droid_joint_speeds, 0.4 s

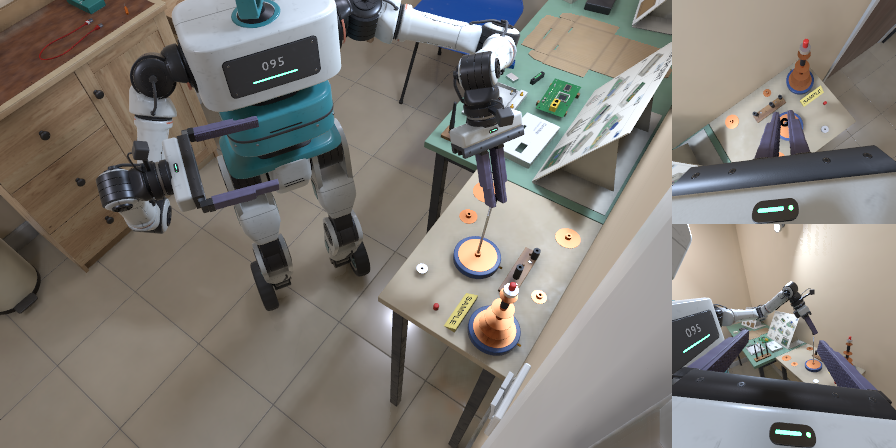R joints 29 23 9 122 -69 88 -13, 367 -91 396, 3 100 -7, 97 -4 -24, 128. L joints 68 57 -47 110 -115 97 43, 540 320 246, 47 3 -88, 5 -100 0, 14. Torso joints 392. Base. Camera 1034 -142 1074, -56 14 -82, 36 93 -8

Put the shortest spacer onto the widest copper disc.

[0.00, 0.00, 0.00, 0.00, 0.00, 0.00, 0.00, 0.00, -0.02, 0.00, -0.01, 0.02, -0.02, -0.02, 0.02, 1.00, 0.000, 0.000, 0.000, 0.000]
